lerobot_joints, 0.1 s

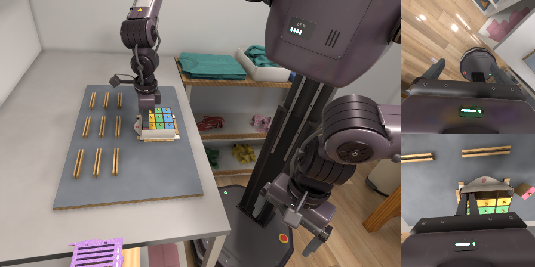R joints 80 74 -109 112 -63 -13 -21, 367 -339 70, 0 0 -100, -56 -83 0, 6. L joints 82 46 -102 111 -75 -11 153, 407 177 111, 0 0 -100, 0 -100 0, 110. Torso joints 806. Base. Camera 771 192 564, -63 -47 -62, -67 73 14
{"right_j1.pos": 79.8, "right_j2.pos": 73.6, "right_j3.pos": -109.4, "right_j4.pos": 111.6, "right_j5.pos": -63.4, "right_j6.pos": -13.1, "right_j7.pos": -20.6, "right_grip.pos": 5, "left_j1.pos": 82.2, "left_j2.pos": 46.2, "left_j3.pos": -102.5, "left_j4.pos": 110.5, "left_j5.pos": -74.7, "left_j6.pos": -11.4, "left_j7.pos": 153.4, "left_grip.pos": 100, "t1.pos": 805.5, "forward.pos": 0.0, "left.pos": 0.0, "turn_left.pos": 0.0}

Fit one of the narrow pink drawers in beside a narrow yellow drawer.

{"right_j1.pos": 79.0, "right_j2.pos": 72.9, "right_j3.pos": -109.7, "right_j4.pos": 110.7, "right_j5.pos": -62.3, "right_j6.pos": -13.3, "right_j7.pos": -21.0, "right_grip.pos": 19, "left_j1.pos": 82.2, "left_j2.pos": 46.1, "left_j3.pos": -102.5, "left_j4.pos": 110.5, "left_j5.pos": -74.7, "left_j6.pos": -11.4, "left_j7.pos": 153.4, "left_grip.pos": 100, "t1.pos": 805.5, "forward.pos": 0.0, "left.pos": 0.1, "turn_left.pos": 0.0}
